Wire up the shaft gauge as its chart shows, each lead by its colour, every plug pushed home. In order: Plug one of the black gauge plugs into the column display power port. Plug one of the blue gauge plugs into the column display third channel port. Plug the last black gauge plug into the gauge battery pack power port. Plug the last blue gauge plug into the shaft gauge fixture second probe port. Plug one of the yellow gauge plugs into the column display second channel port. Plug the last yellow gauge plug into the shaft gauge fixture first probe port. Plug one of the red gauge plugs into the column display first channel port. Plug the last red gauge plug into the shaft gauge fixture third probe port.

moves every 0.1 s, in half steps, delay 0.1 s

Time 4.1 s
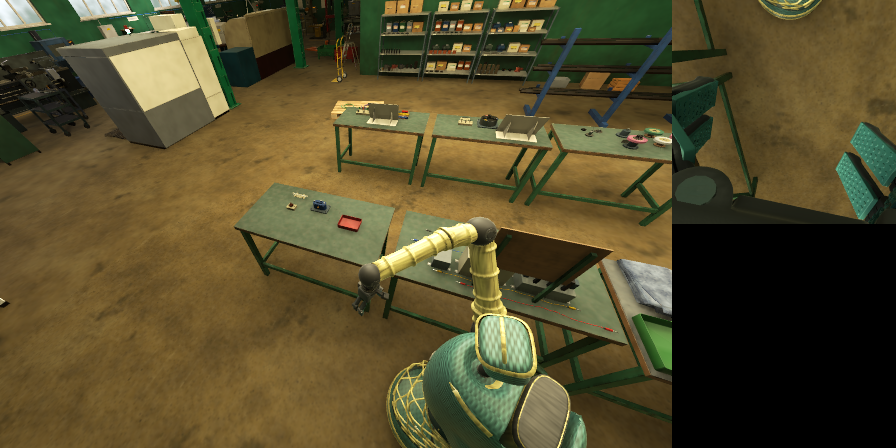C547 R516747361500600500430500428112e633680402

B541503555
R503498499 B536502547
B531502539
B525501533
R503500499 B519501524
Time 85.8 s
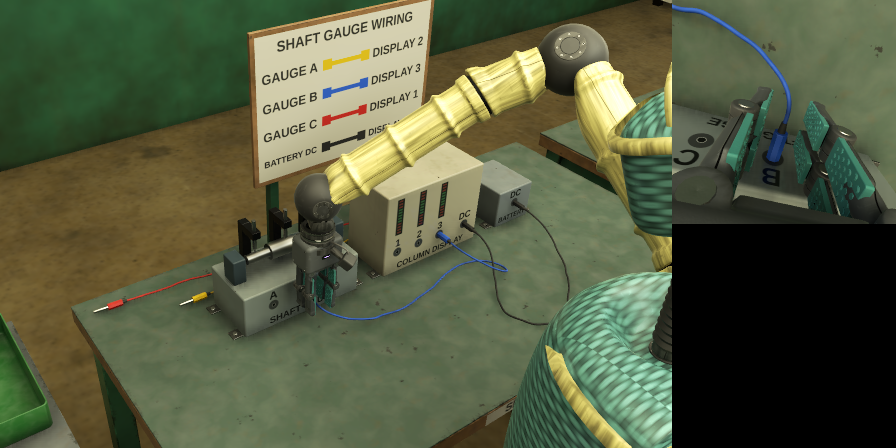C534 R494736527499600502419500441033e598618539

R521442479500502500500e533464490
R532434469e542454484
R543428462500504500500e552448479
R549426455500506500500e555446477
R549426455500506498500e555450477
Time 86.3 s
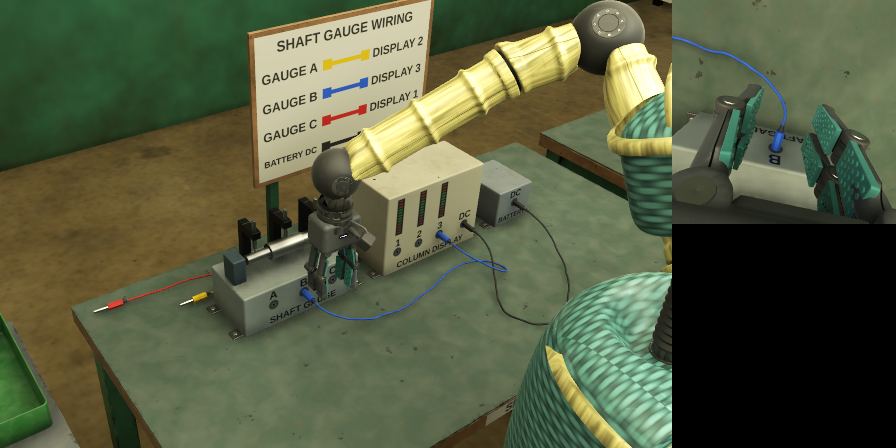C534 R503719519498600502418500443049e609607535

R543436462500504498500e550458479
R536448469500504498500e542468482
R529462476
R518474483498502498500
R509484491
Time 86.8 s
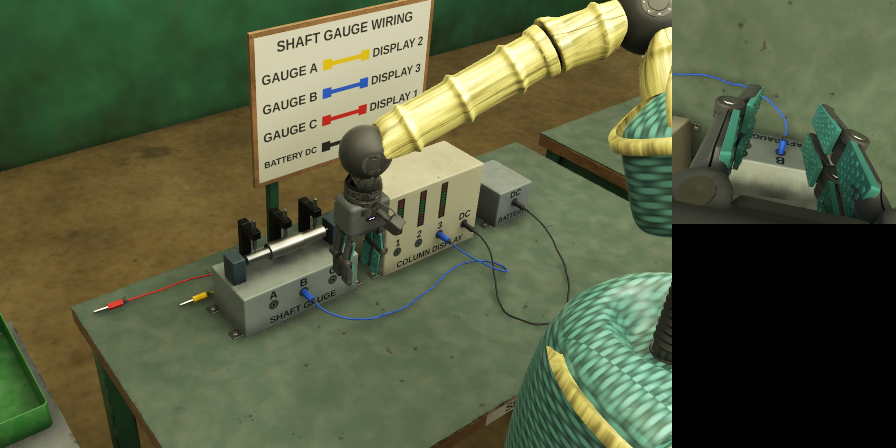C534 R514704510498600503416500446049e621596529

R503494496
hold
hold
hold
B500500504
B500500516
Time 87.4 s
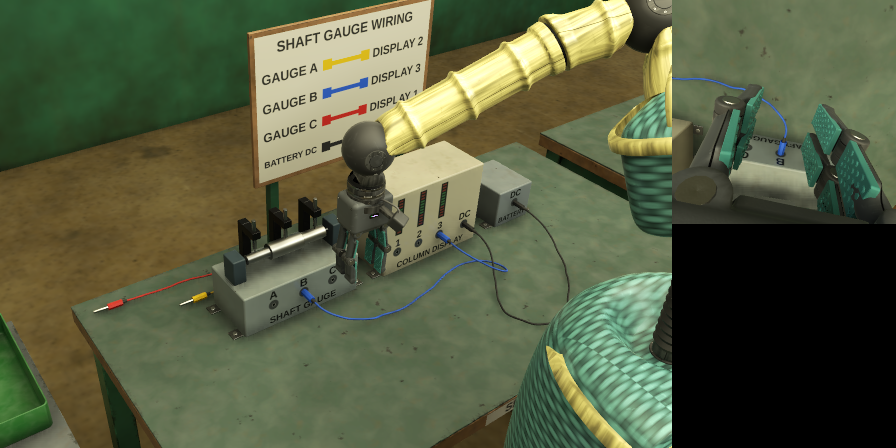C534 R514703510499600502415500447049e623595529

B500500532
R496500499 B500500547
R496500497 B500500558
B500500564
R498500498 B500500566
